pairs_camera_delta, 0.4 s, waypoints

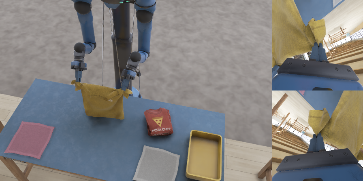R -387 -69 1771, -2 99 -12, 69 10 72, 3. L -83 -14 1729, -35 93 -7, 56 15 -82, 4. Base. Camera 1691, 1 -64 -77

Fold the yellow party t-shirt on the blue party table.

R: position x=+1 y=-7 z=-7 rotation rx=-1.1 ry=-0.2 rz=+0.4 grip=-1 | L: position x=-1 y=-6 z=-7 rotation rx=-1.1 ry=-0.2 rz=+0.2 grip=-2 | base forward=+0 left=+0 turn_left=+0.0
